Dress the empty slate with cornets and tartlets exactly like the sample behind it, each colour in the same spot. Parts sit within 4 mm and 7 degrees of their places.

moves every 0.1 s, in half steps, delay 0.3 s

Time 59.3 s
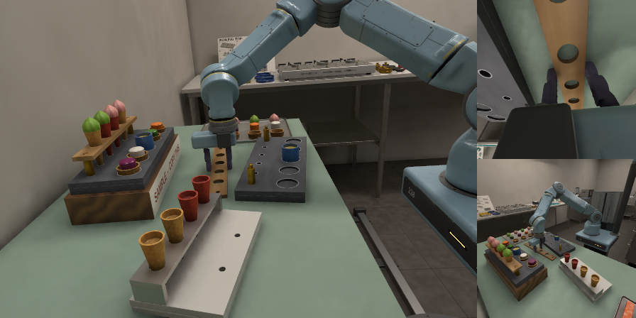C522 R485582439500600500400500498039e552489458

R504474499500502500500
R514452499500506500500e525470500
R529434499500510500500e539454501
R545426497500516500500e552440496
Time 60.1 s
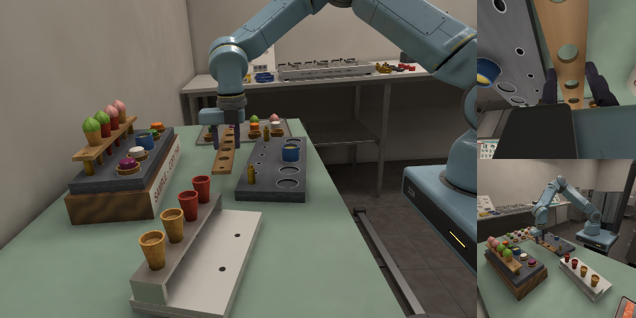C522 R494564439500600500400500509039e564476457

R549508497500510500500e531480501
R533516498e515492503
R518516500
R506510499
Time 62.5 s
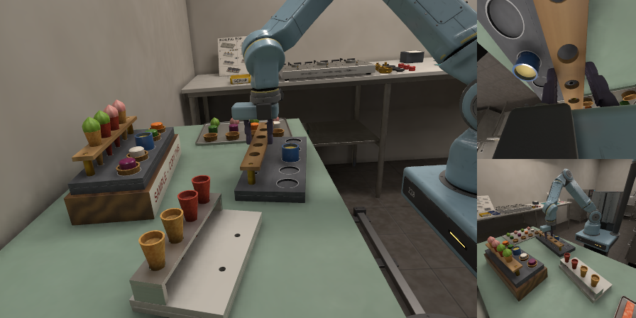C522 R510566437501600501402500521039e573468456

hold
R500500500500500500510
R500500500500500500507
hold
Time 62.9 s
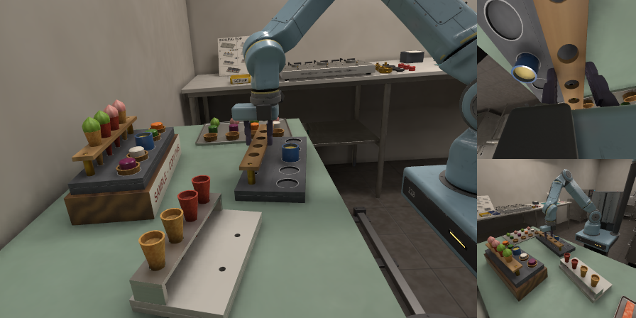C522 R510567437500600500402500521039e574468457

hold
R500498500
R502488500
R503478497
R496476483
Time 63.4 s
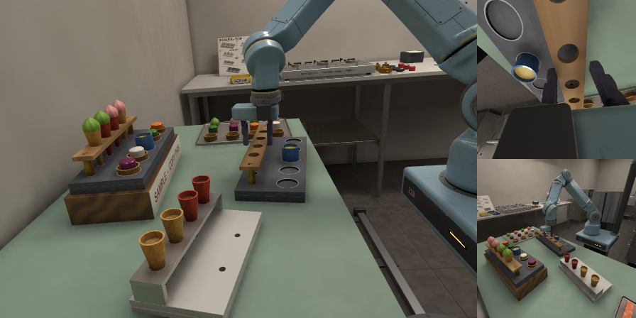C522 R510567437500600500402500521046e574468457

R485478464500502500500
R475480440500514498500
R469482421500526498500
R463486408500534500500e457502451
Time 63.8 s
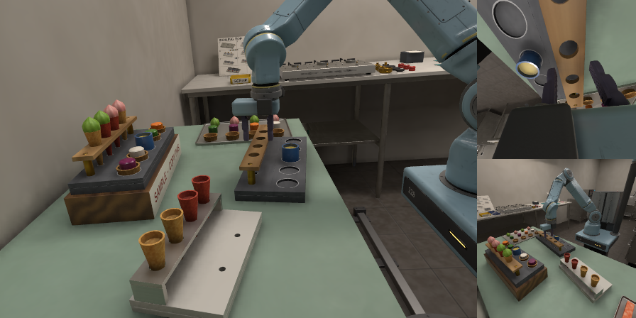C522 R510562435500600500402500521046e574466454

R463488406500540500500e457504449
R463488408500544500500e458504444
R462488404500548500500e456506439
R463490406500548500500e458508438
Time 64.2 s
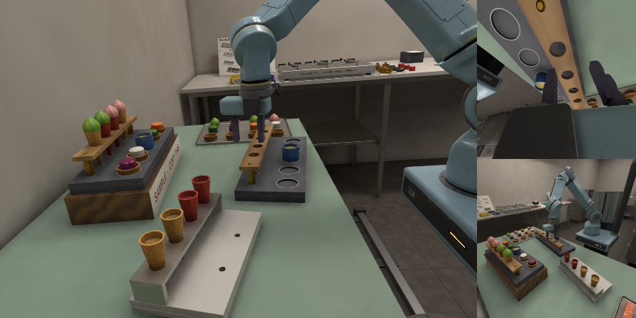C522 R503559420500600500407500538046e568466446

R461492405500552500500e458512436
R463492406500554500500
R463492408500552500500
R462492404500554500500
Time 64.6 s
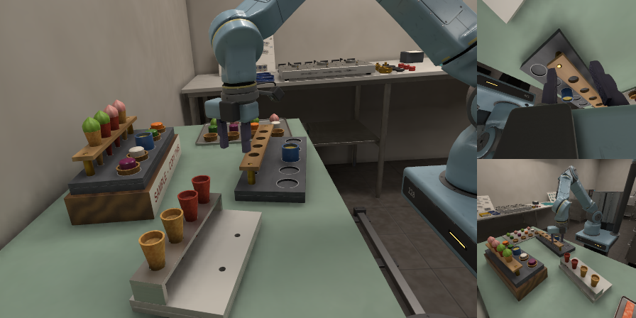C522 R494556397500600500430500571046e555468430

R461494405500554500500
R463494406500550500500
R462496404500550500500e464536428
R461496407500546500500
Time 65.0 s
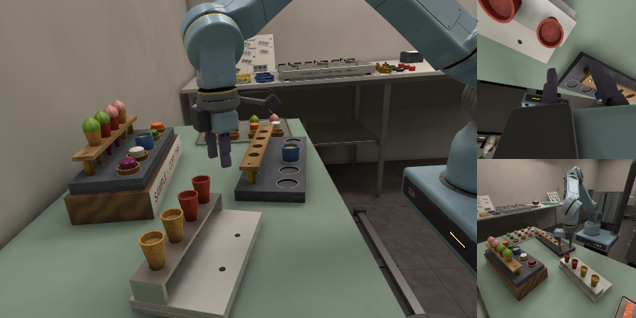C522 R486555378500600500460500592046e549471418

R461496407500544500500
R463498406500540500500
R463500408500536500500
R469502421500526500500
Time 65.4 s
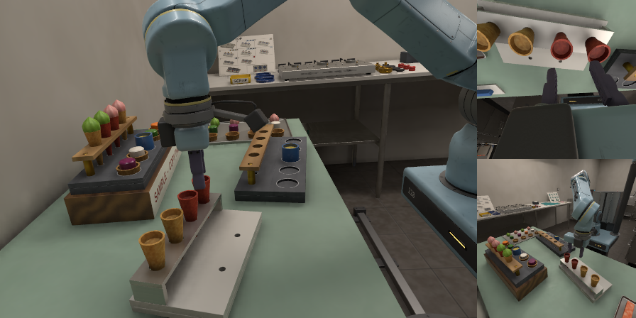C522 R476553355500600500501500600046e540481397

R476504436500516502500
R484504459
R490504476
R496502491
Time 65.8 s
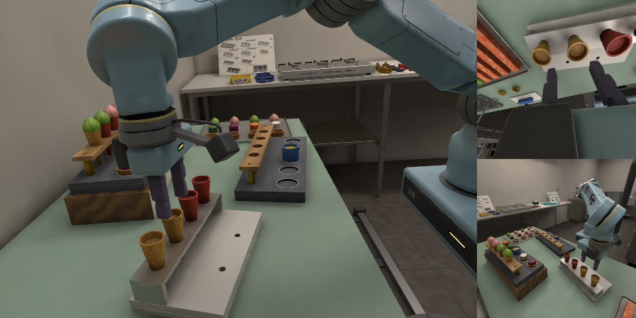C522 R469553337501600500524500597046e535492380

R498500499
hold
hold
hold
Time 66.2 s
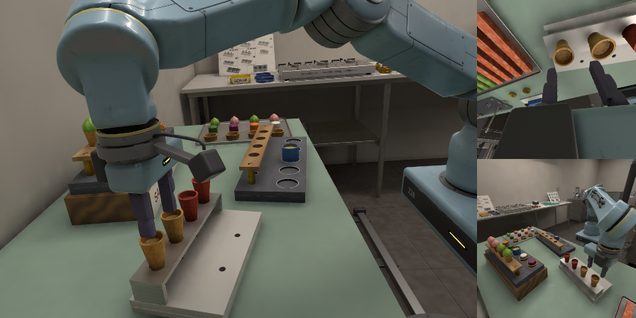C522 R467554332500600500526500597046e535495377

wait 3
R495504497500502500494
R489510497
R489526497
R493540498
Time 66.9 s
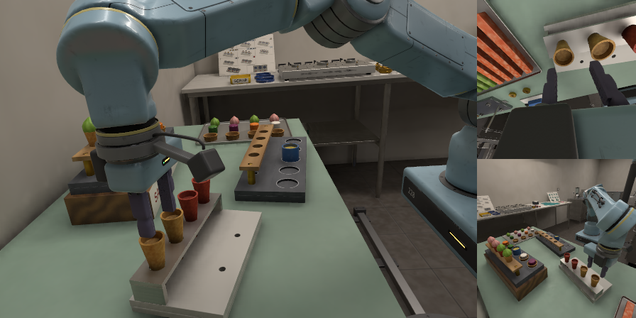C522 R467554332500600500526500597046e535495377

R496540501
R497532503
R497522505
R499514502
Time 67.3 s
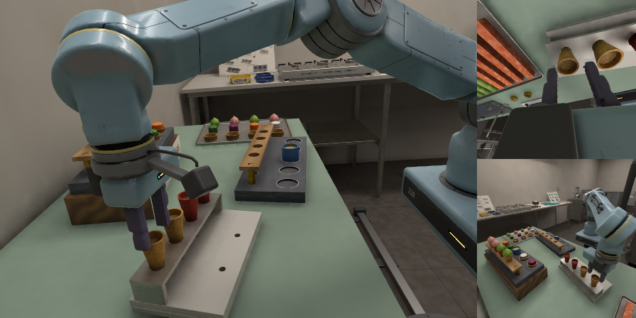C522 R465559332500600500527500596040e533500375

hold
R500502500
hold
hold
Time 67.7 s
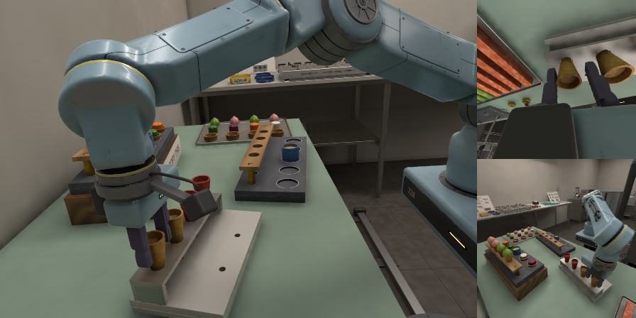C522 R464564332500600500527500596040e532501376

R500500500500500500490
hold
hold
hold
hold
